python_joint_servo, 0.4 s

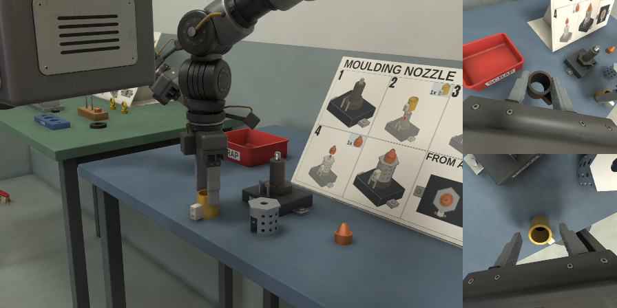R joints 88 -6 -120 100 -61 -7 -136, 397 6 47, 0 0 -100, -49 -87 0, 66. L joints 31 36 -24 105 -67 -20 -121, 569 178 148, 45 -65 -62, -82 -57 0, 38. Torso joints 845. Base. Camera -269 -645 395, 72 64 -28, 66 -75 -1
right.servo_j([1.530, -0.112, -2.097, 1.740, -1.062, -0.120, -2.365])
right.gripper.move(0.066)
left.servo_j([0.549, 0.626, -0.416, 1.827, -1.164, -0.351, -2.120])
left.gripper.move(0.038)
torso.move(0.845)
base.move(0.000, 0.000, 0.000)

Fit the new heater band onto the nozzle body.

right.servo_j([1.496, -0.117, -2.119, 1.707, -1.043, -0.143, -2.389])
left.servo_j([0.549, 0.627, -0.416, 1.828, -1.164, -0.351, -2.120])
left.gripper.move(0.000)
